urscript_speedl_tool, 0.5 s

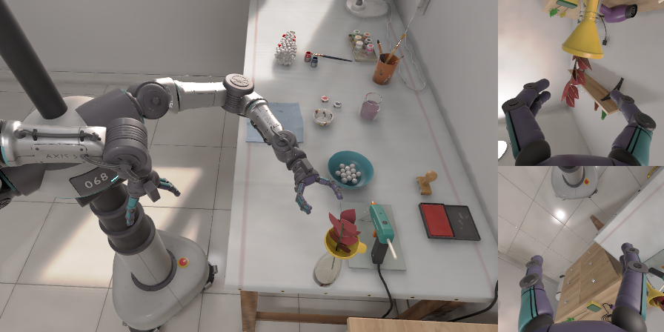R -179 546 319, 0 100 0, 74 0 67, 83, tips 0 -50 96, 8 49 97, -8 49 97. L 162 612 364, 42 0 -91, 91 3 42, 66, tips 0 38 93, 8 -39 94, -8 -39 94. Camera 869, 0 80 60, 100 0 0

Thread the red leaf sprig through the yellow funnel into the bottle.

speedl(in_tool([0.000, 0.000, 0.000, 0.00, 0.00, 0.00]), a=5) # right
rq_move(0) # right
set_thumb([0.000, 0.000, 0.000]) # right
set_index([0.000, 0.000, 0.000]) # right
set_middle([0.000, 0.000, 0.000]) # right
speedl(in_tool([-0.001, -0.001, -0.007, 0.00, 0.02, 0.00]), a=5) # left
rq_move(54) # left
set_thumb([0.000, 0.000, 0.000]) # left
set_index([0.000, 0.000, 0.000]) # left
set_middle([0.000, 0.000, 0.000]) # left
